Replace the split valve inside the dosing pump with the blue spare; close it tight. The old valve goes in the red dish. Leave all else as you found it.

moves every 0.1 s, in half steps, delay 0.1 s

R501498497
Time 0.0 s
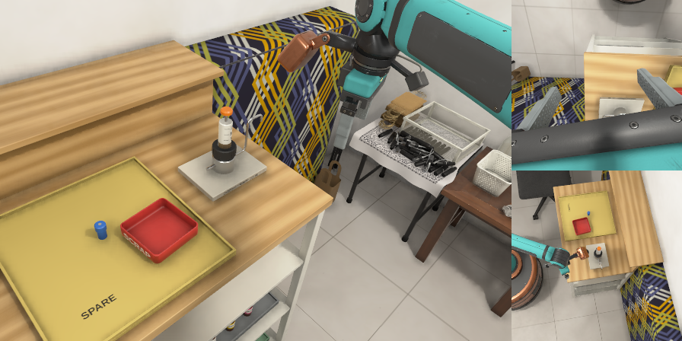C541 R562606409500600500450500413110

E499509
E495532
E490565
E484600
E480628
E478643
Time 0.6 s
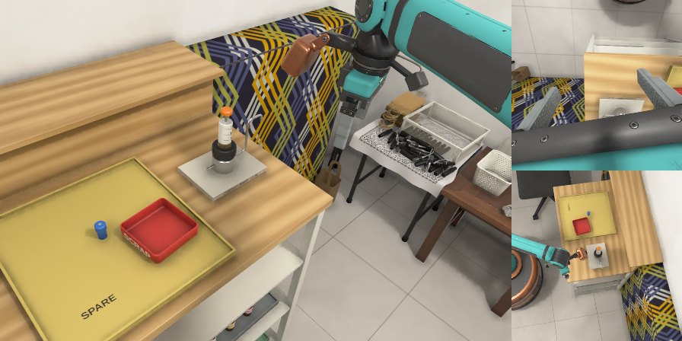C541 R562606409500600500450500413110

E478645
E480631
E484605
E489568
hold
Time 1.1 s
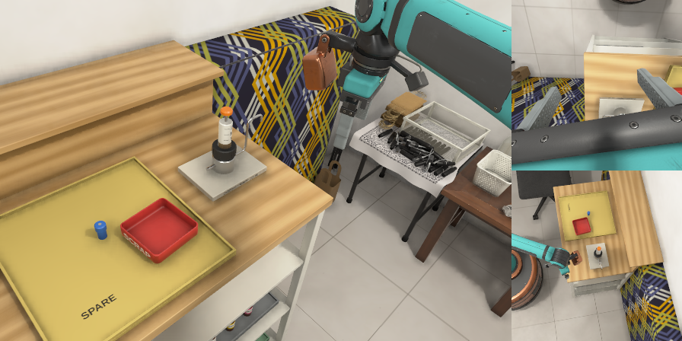C541 R562606409500600500450500413110

hold
hold
hold
hold
hold
R483498503498498497470
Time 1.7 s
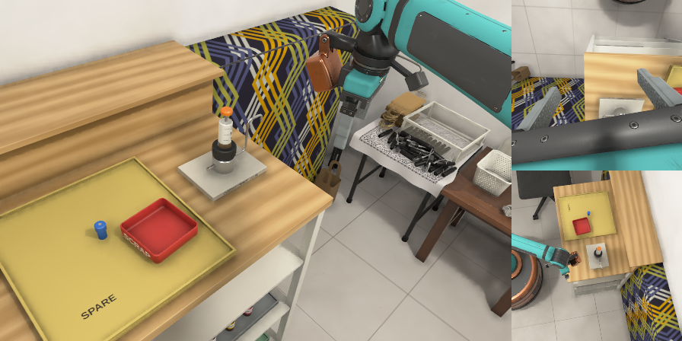C541 R562606409500600500450500413110

R464500509496494493500
R436504521493490488500
R414506531493486483500
R397508536491482480500
R385508540491480478500
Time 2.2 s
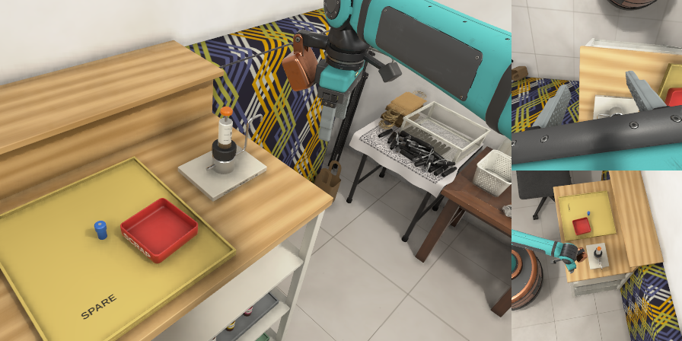C541 R552607413507600496455500411080

R382510540489480477500
R380510541489480476500
R381510543490480476500
R381508542493480475500
R381508542493480475500
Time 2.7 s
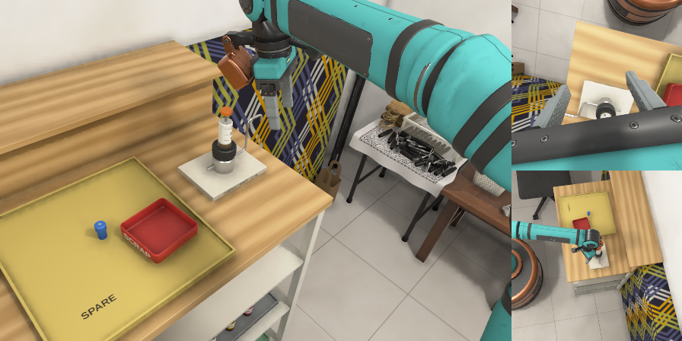C541 R528609422525596492468500405080

R381508542494480475500
R385508542493482475500
R391506541494482477500
R409504533496486481500
R431502524497488484500
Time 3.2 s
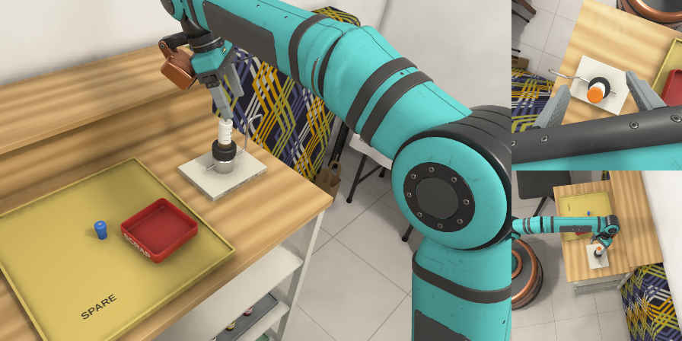C541 R504611431543590492481500402080

R460500513
hold
R494498501
hold
hold
hold
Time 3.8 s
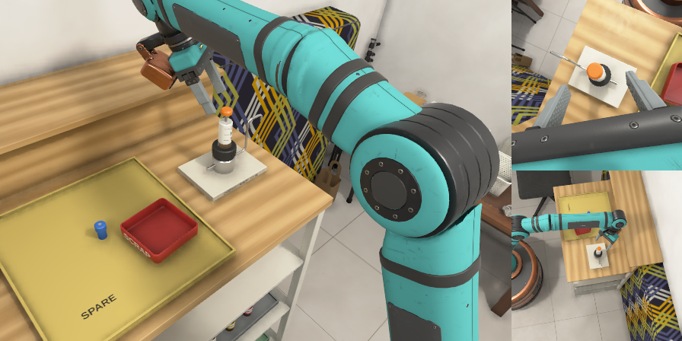C541 R497612434548588492485500401080

hold
R501496496
hold
R501494496
R501496496
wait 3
R504514497502500500488
R506534497
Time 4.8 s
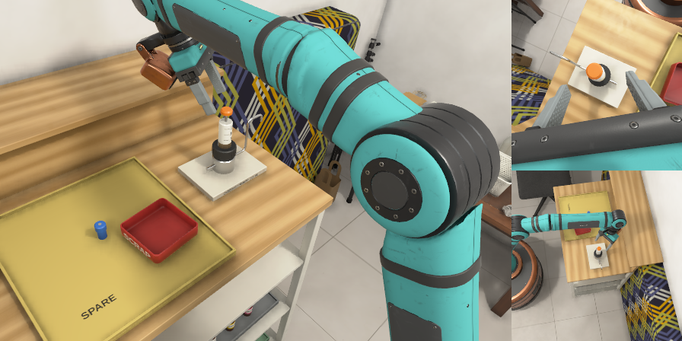C541 R497612433548588492485500401080

R508566497
R510588497
R512606496
R514612496
R514598496
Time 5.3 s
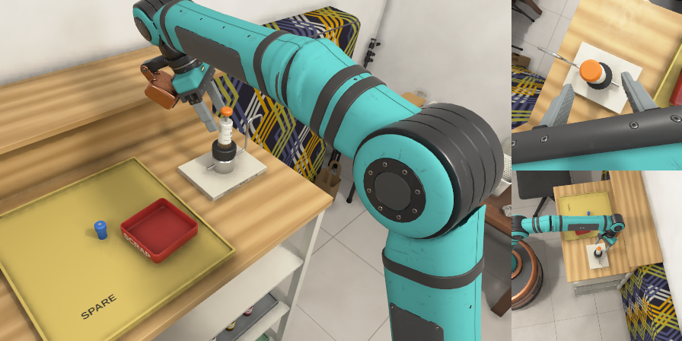C541 R498625433548587493485500401068

R516580496
R516556496
R517540495
R512522496
hold
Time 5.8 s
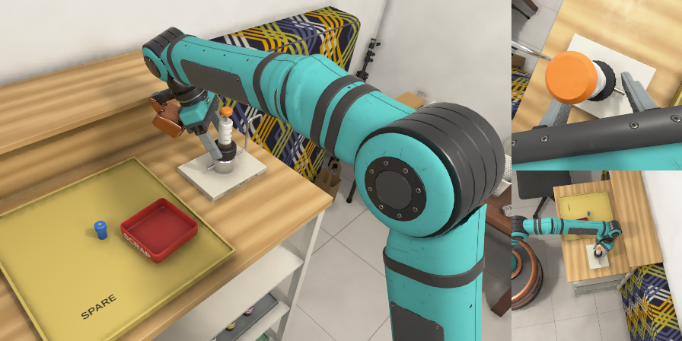C541 R501642433548587493485500401068

hold
hold
R502496498500500500460
R502496498500500500460
R502496498500500500460
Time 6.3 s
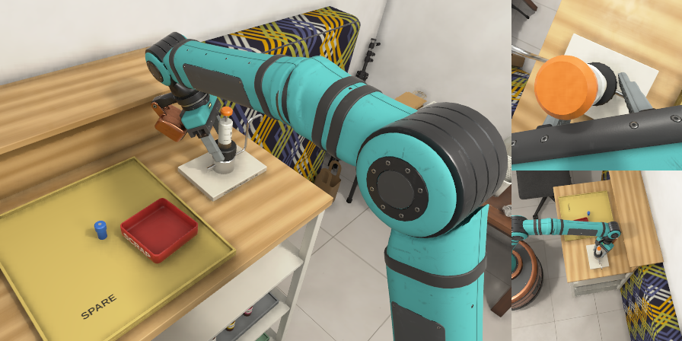C541 R502643433548587493485500401055

R501496496500500500490
R501496496500500500490
R501496496500500500490
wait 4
R501496496500480500500
R501496494500458500500
R503496494500424500500
R504496494500398500500
R502496494500382500500
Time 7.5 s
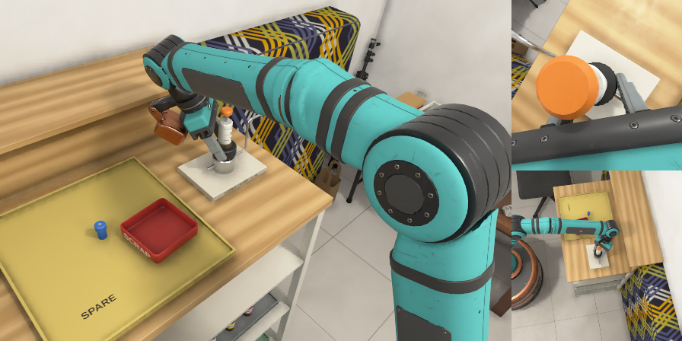C541 R502643433548588502504500400054

R503496495500374500500
R504496495500374500500
R503496495500372500500
R504496496500374497500
R505498496500378497500
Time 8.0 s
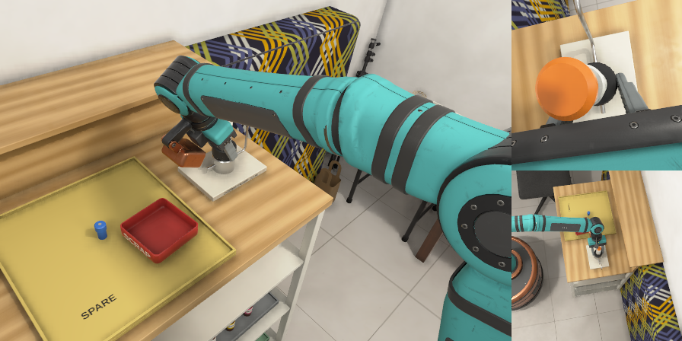C541 R502643433529588539579501439055

R504498498501388497500
R503496497499398498500
R504496497500406498500
R502496498502418498500
R500496498502432498500
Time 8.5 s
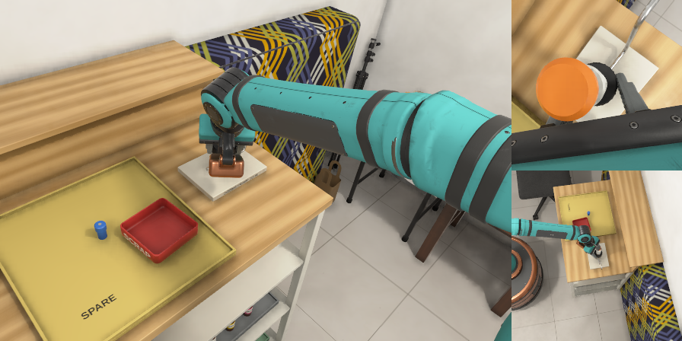C541 R502643433493588547599501514054

R501496498502456499500
R501496498503482499517
R501496498503518499500
R499498497501548498500
R499498497500572500500
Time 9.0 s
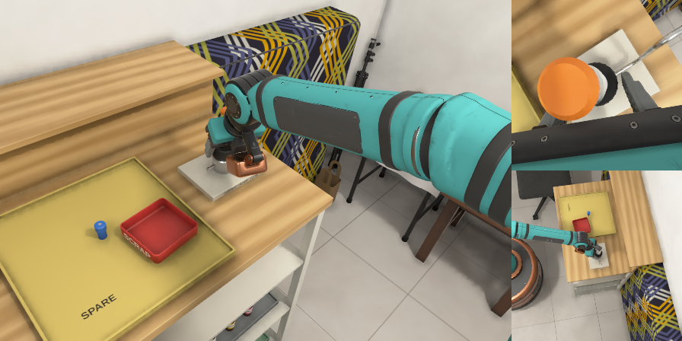C541 R502643433480588544591500541072

R501498498500586500500
R500496498502594500500
R502496498502606500500
R502496500502618500500
R502498500500630500500
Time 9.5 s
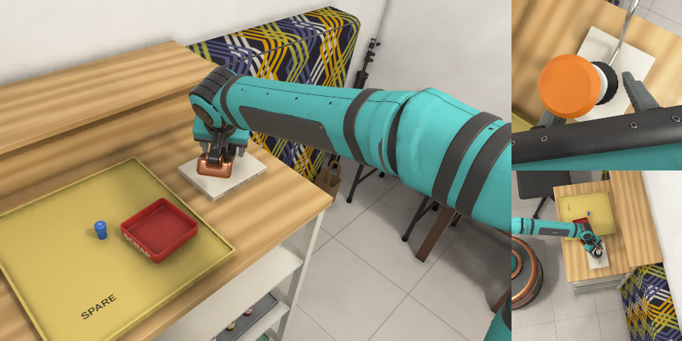C541 R502643433507588548599500484071

R502498499499638498500
R501498497499644498500
R502498496499648498500
R502498497501650498500
R502498496501650498500
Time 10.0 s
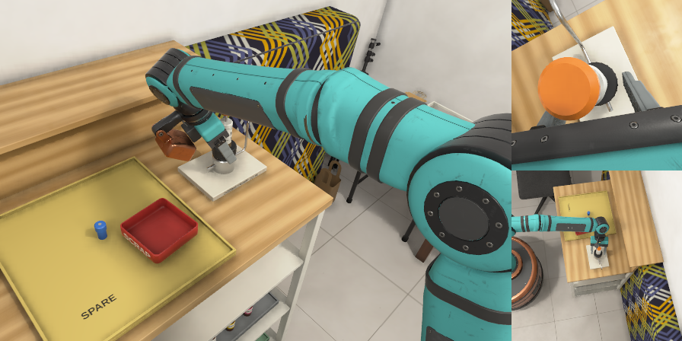C541 R502643433543588521543500410071

R503498497498650500500
R502498496498648500494
R502496498498632500500
R501496497497608499500
R501496497497572499500
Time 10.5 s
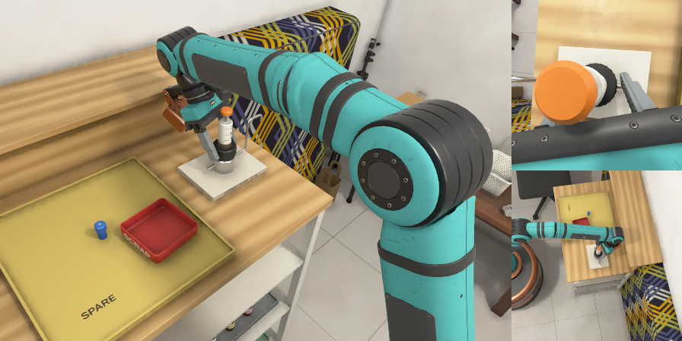C541 R502643433540588474445501417065

R500496497497538500460
R498496496500500500460
R498496496500468500490
R498496493500434500490
R498496493501404501490
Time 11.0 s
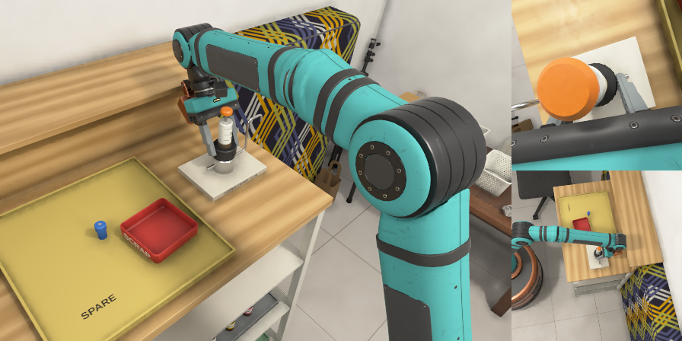C541 R502643433533587464425500434054

R499496493501384501500
R500496493500374500500
R501496493500372500500
R500496494500370500500
R502496494500370500500
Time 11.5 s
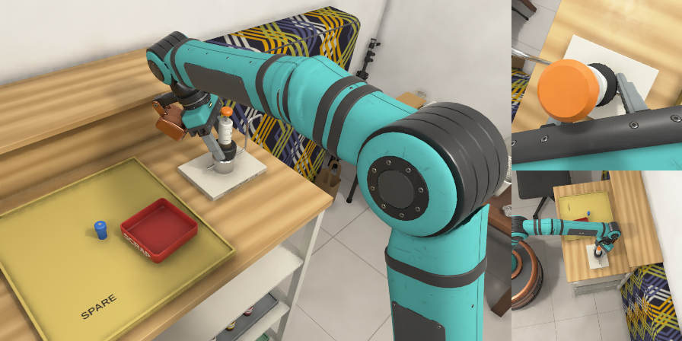C541 R502643433548588497493501400054

R503496494498370500500
R502496494498370499500
R503496495498370499500
R502496494498372499500
R503496495499374499500
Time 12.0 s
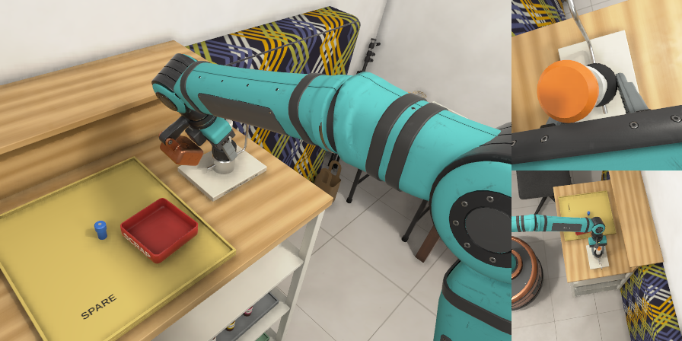C541 R502643433531588537575501434054

R504496495499382498500
R502496495501392497500
R503496495502402498500
R502496496502414500500
R500496496502424500500
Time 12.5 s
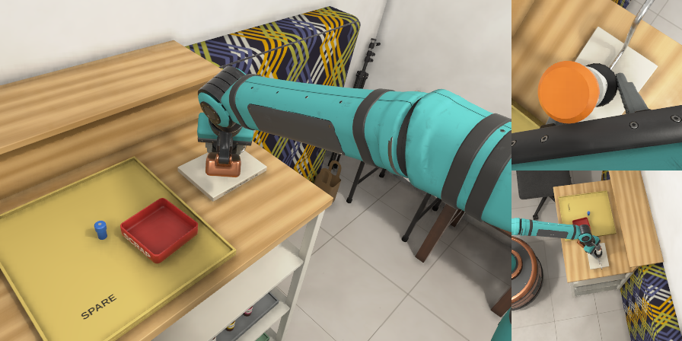C541 R502643433495588548600501509054

R501496496502448498500
R501496496503472499517
R502496496503506499500
R502496496500538500500
R499496497500566500500
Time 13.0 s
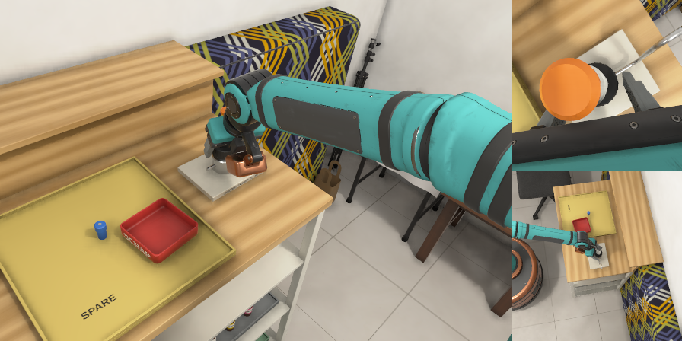C541 R502643433480587544591500542071

R501498498500582500500
R501498498502592499500
R502498498500602500500
R500496498500614500500
R502496500500626500500
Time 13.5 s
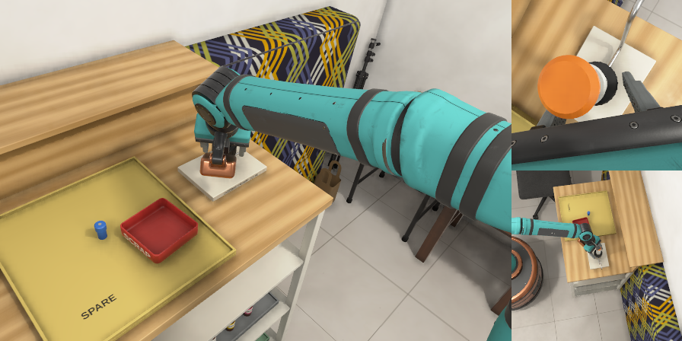C541 R502643433505588548599500488071

R502496499501636498500
R502498499501644497500
R500498497502648499500
R501498498500648500500
R502498497500648500500
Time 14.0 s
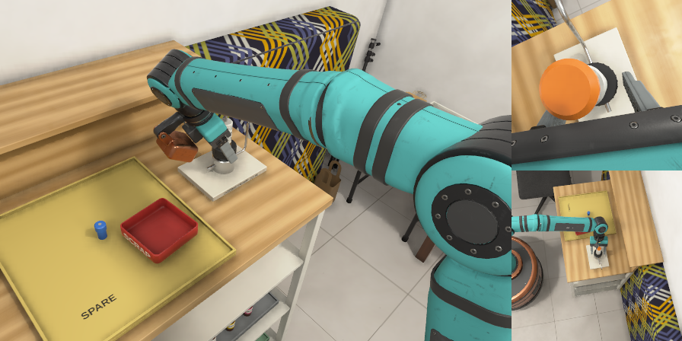C541 R502643433542588524549501413071

R503498497498648499500
R502498496498650500500
R502496496498640498494
R501496496497616499500
R501496497497584499500
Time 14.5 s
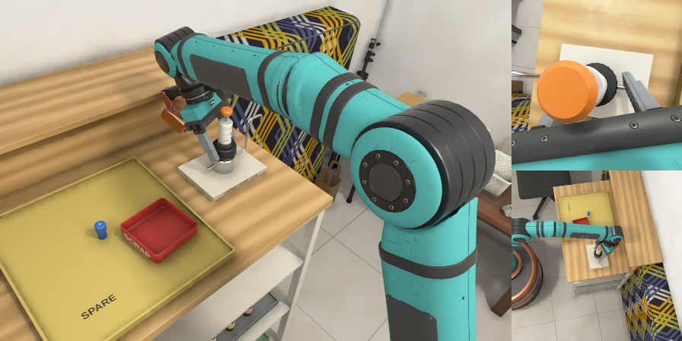C541 R502643433541588476449501414066

R500496497498548501500
hold
R500496497500506500500
hold
hold
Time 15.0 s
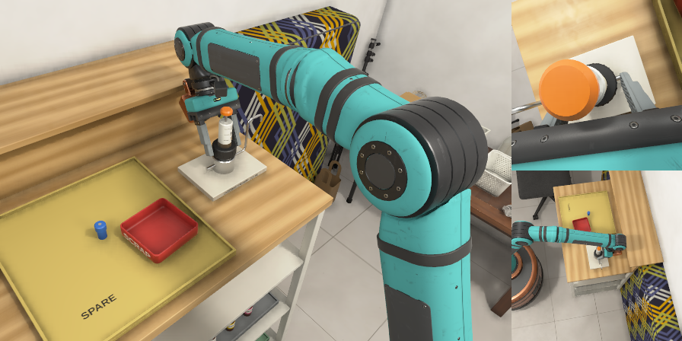C541 R502643433530588462421500439065

hold
hold
R501498496500480500460
R499498494500456500460
R499498494500422500460
R498498493500396500490
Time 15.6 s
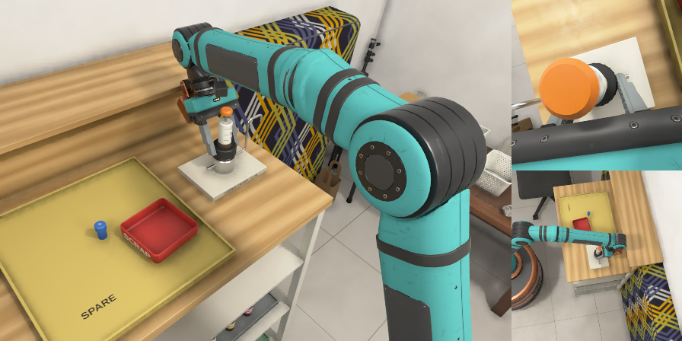C541 R502643433533587465427500432054

R499498493500380500490
R500498493500372500490
R501498493500372500500
R501498494500372500500
R502498494500372500500
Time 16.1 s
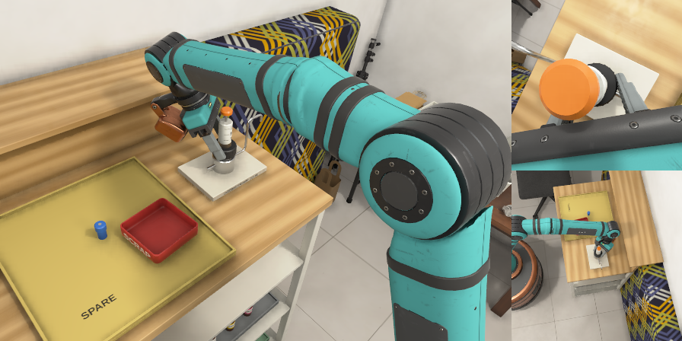C541 R502643433548587500499501400054

R503498494500372500500
R502498494500370500500
R503498495498372499500
R504498495498372499500
R503498495499376498500
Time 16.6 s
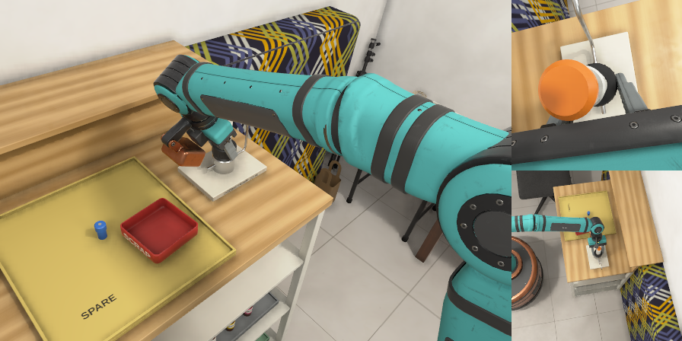C541 R502643433529587539578501438054

R503498496499386498500
R503498497499396498500
R503496495500406498500
R502496496500416498500
R501496496500432498500
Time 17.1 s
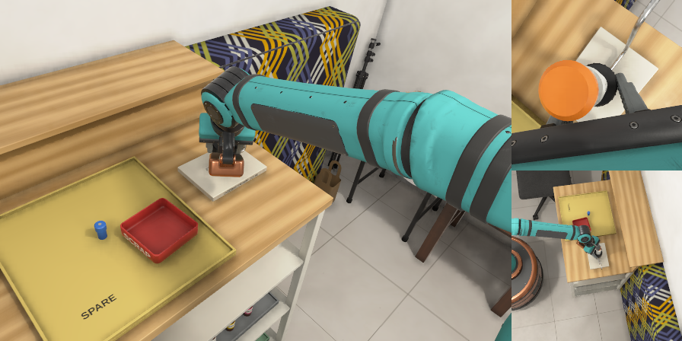C541 R502643433492588548599501513054

R501496496501456498500
R501496496501482498518
R502498496501518498500
R500498496501548498500
R499496497501572498500
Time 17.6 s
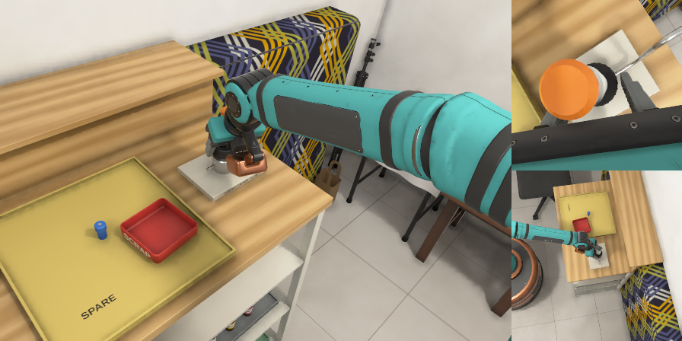C541 R502643433480588544591501541072

R501496498500586500500
R500496500500594500500
R502498500500606500500
R500496500502616500500
R502498498502630498500
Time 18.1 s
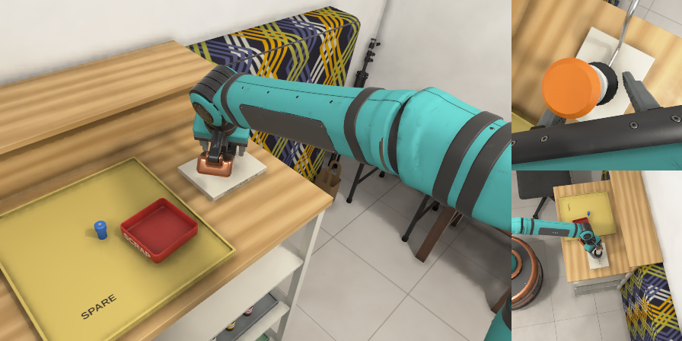C541 R502643433507588547599501483072

R501498497501638497500
R503498496499646498500
R502498499500648500500
R502498497500650500500
R502498496501648498500
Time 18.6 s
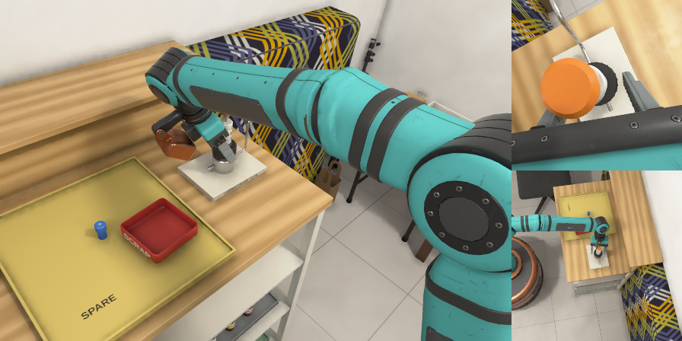C541 R502643433543588521543500410072

R503498497499648498500
R502496496498648500494
R502496498498632500500
R500496496498610501500
R499496496497572499500
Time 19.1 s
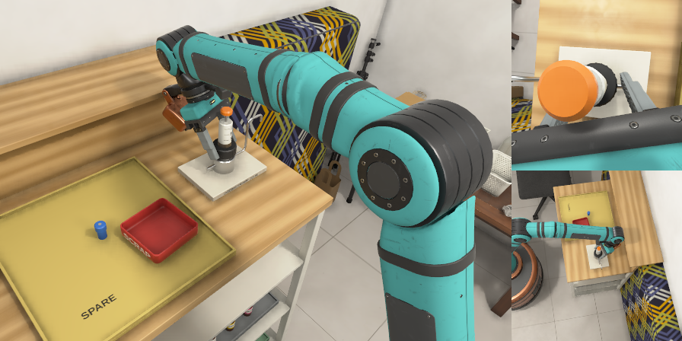C541 R502643433540588474445501417066

R500498497499538499460
R500498497500500500460
R498498496500468500490
R498498496500434500490
R498498493500404500490
